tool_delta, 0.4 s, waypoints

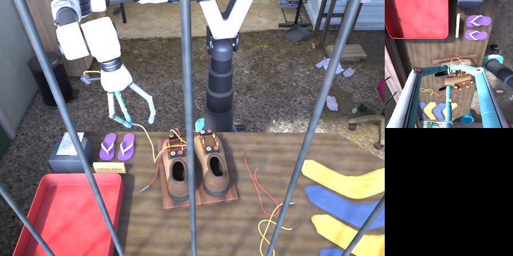R -201 727 726, 10 99 -3, 50 -2 87, 39, tips 0 -9 200, 8 5 199, -53 30 199. Base. Camera 1835, -1 72 69, 100 2 0

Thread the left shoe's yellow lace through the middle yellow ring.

R532539589496491514485t500505498i495493497m500500500 B500500500
